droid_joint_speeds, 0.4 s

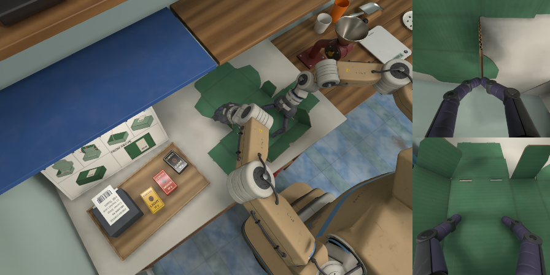R joints 98 10 -100 66 -48 27 156, 486 20 867, -1 62 -78, 100 3 0, 76, tips 0 -46 146, 0 46 146. L joints 114 10 -119 72 -52 -5 74, 633 151 917, 61 -4 -79, -11 98 -14, 0, tips 0 6 146, 0 -8 147. Torso joints 398. Base. Camera 249 485 1874, 31 -22 -93, -57 -82 0

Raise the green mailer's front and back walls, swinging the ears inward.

[0.00, 0.00, 0.00, 0.00, 0.00, 0.00, 0.00, 0.38, 0.000, 0.000, 0.000, 0.000, 0.000, 0.000, -0.01, 0.00, -0.01, 0.00, 0.01, -0.02, 0.00, 1.00, 0.000, 0.000, 0.000, 0.000, 0.000, 0.000, 0.000, 0.000, 0.000, 0.000]
